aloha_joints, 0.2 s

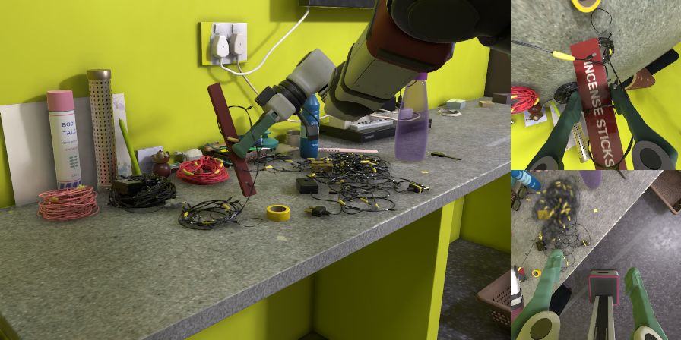R joints 89 12 33 -157 105 -145, 620 -50 312, 22 12 -97, -31 -93 -18, 100. L joints 57 15 32 -28 -106 -90, 519 424 126, -28 68 -68, -96 -16 23, 43. Torso joints 712. Camera -392 372 355, 96 3 -29, 3 -100 0
[0.988, 0.262, 0.553, -0.493, -1.844, -1.576, 0.43, 1.554, 0.215, 0.572, -2.742, 1.828, -2.528, 1.00, 0.712]

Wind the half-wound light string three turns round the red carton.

[0.985, 0.270, 0.591, -0.451, -1.855, -1.733, 0.35, 1.552, 0.215, 0.576, -2.742, 1.830, -2.527, 1.00, 0.712]
